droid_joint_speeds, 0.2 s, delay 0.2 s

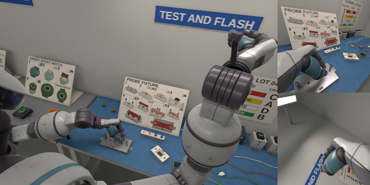R joints 75 25 19 130 22 -86 93, 666 -420 706, 87 47 11, 47 -88 6, 9, tips 21 37 153, 23 79 155, 8 54 93. L joints 47 37 -45 127 29 -63 68, 573 -28 55, -5 -57 -82, -100 8 1, 0, tips 21 -46 154, 24 -70 155, 8 -55 84. Torso joints 460. Camera 50 -398 858, 72 37 -59, 49 -87 4

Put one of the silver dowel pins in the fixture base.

[0.00, 0.00, 0.00, 0.00, 0.00, 0.00, 0.00, 0.92, 0.000, 0.000, 0.000, 0.000, 0.000, 0.000, 0.000, 0.000, 0.000, -0.02, 0.00, 0.00, -0.01, -0.03, 0.03, -0.01, 1.00, 0.000, 0.000, 0.000, 0.000, 0.000, 0.000, 0.000, 0.000, 0.000, 0.000]
